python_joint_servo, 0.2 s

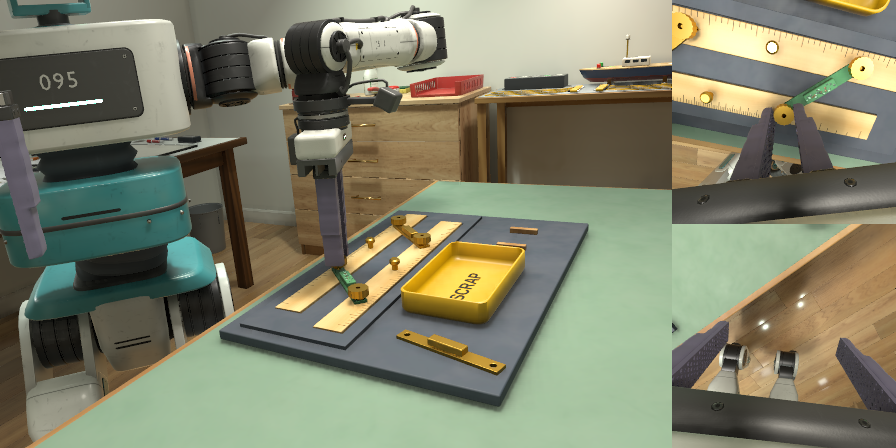R joints 109 19 -91 81 -73 98 -117, 484 -67 170, 0 0 -100, 0 -100 0, 128. L joints 103 77 -99 130 95 -91 115, 334 314 49, -1 0 -100, 89 -46 0, 23. Torso joints 280. Base. Camera 1011 135 307, -92 25 -30, 29 95 -10
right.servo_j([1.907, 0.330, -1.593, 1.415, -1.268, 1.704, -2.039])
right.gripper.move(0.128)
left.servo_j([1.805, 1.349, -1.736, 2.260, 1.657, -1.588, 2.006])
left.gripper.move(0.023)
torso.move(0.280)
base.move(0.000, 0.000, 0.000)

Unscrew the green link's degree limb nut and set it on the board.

right.servo_j([1.905, 0.329, -1.594, 1.414, -1.269, 1.703, -2.040])
left.servo_j([1.846, 1.347, -1.784, 2.258, 1.657, -1.576, 2.495])
left.gripper.move(0.000)
